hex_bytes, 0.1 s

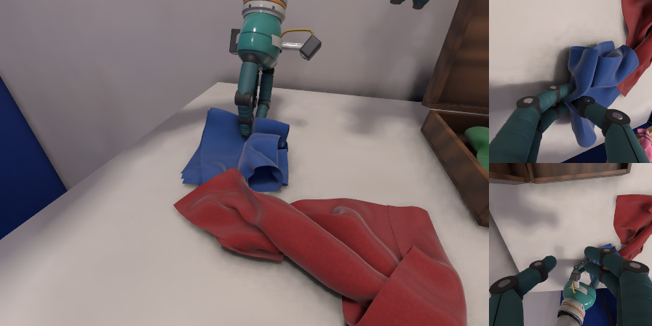R 181 -7 323, -16 98 7, -34 1 -94, 37, tips 0 -28 145, 12 26 146, -12 27 146. L 5 161 322, -13 91 -38, -28 -41 -87, 0, tips 0 7 146, 12 -4 147, -12 -4 147. Base. Head 17 35. Camera 193, 0 58 81, 100 0 0

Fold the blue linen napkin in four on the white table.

800800800800800800B4D8008008008008008008008008008057E57F681E804802FFF80087983E80078E82C80078A82D800800800800800
